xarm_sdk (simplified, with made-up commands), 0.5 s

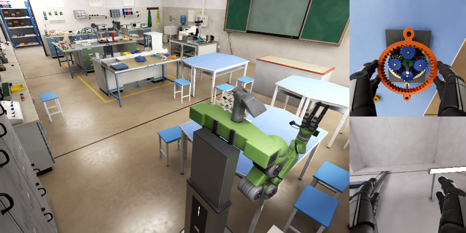R 326 -238 763, -9 -8 99, -99 -8 -9, 126, tips 18 -74 147, 18 74 147, -18 74 147, -18 -74 147. L 491 623 96, -1 -1 -100, -100 -8 1, 120, tips 19 68 148, 18 -68 147, -18 -67 147, -18 66 148. Base. Camera -732 -520 1233, 49 70 -51, 82 -57 0
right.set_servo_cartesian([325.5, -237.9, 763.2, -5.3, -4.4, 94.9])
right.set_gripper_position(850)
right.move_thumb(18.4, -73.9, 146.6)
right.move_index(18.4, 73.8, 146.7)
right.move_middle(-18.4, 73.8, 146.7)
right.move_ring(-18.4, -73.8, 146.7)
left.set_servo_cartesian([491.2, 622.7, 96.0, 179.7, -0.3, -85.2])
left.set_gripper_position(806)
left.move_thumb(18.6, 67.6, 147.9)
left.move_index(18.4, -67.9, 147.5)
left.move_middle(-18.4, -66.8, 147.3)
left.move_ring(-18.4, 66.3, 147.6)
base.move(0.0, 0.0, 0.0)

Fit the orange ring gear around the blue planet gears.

right.set_servo_cartesian([325.3, -238.1, 763.2, -5.3, -4.4, 94.9])
right.move_thumb(18.4, -73.8, 146.7)
right.move_index(18.4, 73.6, 146.7)
right.move_middle(-18.4, 73.6, 146.7)
right.move_ring(-18.4, -73.6, 146.7)
left.set_servo_cartesian([491.4, 622.1, 91.2, 179.7, -0.3, -85.3])
left.set_gripper_position(705)
left.move_thumb(18.1, 42.5, 151.3)
left.move_index(19.4, -27.0, 150.4)
left.move_middle(-17.4, -28.0, 149.4)
left.move_ring(-17.4, 28.2, 149.6)
base.move(0.0, 0.1, 0.0)
